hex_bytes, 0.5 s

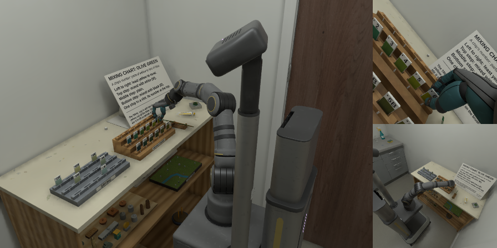R -156 659 1327, -13 99 6, -90 -14 42, 7, tips 13 30 104, 18 49 105, 4 49 106. Base. Camera 1535, -1 46 89, 100 3 0

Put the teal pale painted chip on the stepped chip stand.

800800800800800800CD37FF7FB8027F4805806800800800800800800
